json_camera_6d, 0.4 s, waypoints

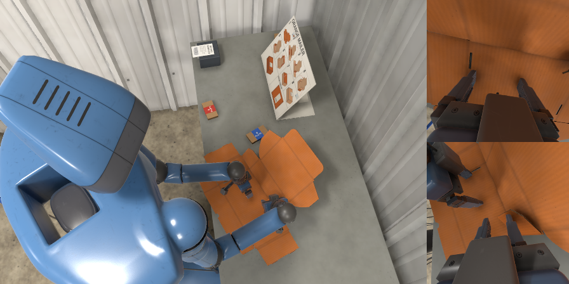R 235 255 1614, -15 -2 99, 96 -22 14, 36. L 137 200 1708, 21 39 90, 48 76 -44, 93. Base. Camera 2404, -6 -47 -88
{"right": {"position": [0.235, 0.255, 1.614], "rotation": [-0.219, -0.974, -0.050, 0.964, -0.224, 0.143], "gripper": 0.036}, "left": {"position": [0.137, 0.200, 1.708], "rotation": [0.854, -0.519, 0.023, 0.476, 0.763, -0.439], "gripper": 0.093}, "base": [0.000, 0.000, 0.000]}

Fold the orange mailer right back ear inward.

{"right": {"position": [0.233, 0.270, 1.590], "rotation": [-0.206, -0.976, -0.070, 0.966, -0.215, 0.144], "gripper": 0.036}, "left": {"position": [0.136, 0.197, 1.701], "rotation": [0.858, -0.512, 0.030, 0.475, 0.772, -0.422], "gripper": 0.094}, "base": [0.000, 0.000, 0.000]}
